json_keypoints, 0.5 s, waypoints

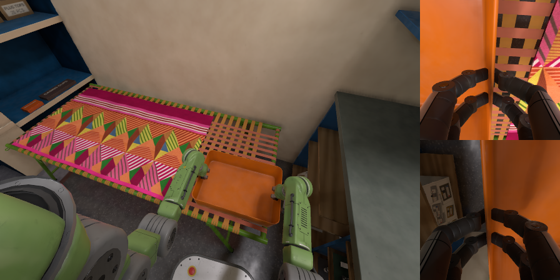R 527 -234 558, 27 -2 -96, 6 100 0, 0, tips 18 -6 146, 18 7 146, -18 6 146, -18 -7 146. L 554 179 557, 27 -2 -96, 7 100 0, 0, tips 19 5 146, 18 -8 146, -18 -7 146, -18 6 146. Base. Head 14 50. Camera 109 18 1408, 62 15 -77, 24 -97 0
{"right": {"points": [494.4, -232.0, 673.7, 526.5, -244.0, 558.2, 527.8, -224.1, 558.2], "thumb": [18.3, -5.7, 145.8], "index": [18.4, 7.0, 146.0], "middle": [-18.4, 6.1, 145.9], "ring": [-18.4, -6.6, 145.9]}, "left": {"points": [521.7, 181.2, 672.8, 555.1, 188.5, 557.4, 553.7, 168.5, 557.4], "thumb": [18.9, 5.1, 145.8], "index": [18.4, -7.5, 146.4], "middle": [-18.4, -6.7, 145.8], "ring": [-18.4, 6.1, 146.2]}, "base": [0.0, 0.0, 0.000], "head": [0.243, 0.871]}

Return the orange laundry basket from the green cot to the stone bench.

{"right": {"points": [493.9, -232.0, 708.5, 526.2, -244.4, 593.1, 527.5, -224.1, 593.1], "thumb": [18.2, 14.8, 133.8], "index": [18.4, -22.6, 127.4], "middle": [-18.4, -22.4, 127.4], "ring": [-18.4, 22.3, 127.2]}, "left": {"points": [521.9, 181.2, 708.9, 555.4, 188.6, 593.5, 554.0, 168.7, 593.5], "thumb": [18.8, -14.8, 133.6], "index": [18.4, 24.4, 126.5], "middle": [-18.4, 22.3, 127.8], "ring": [-18.4, -24.0, 126.9]}, "head": [0.241, 0.870]}
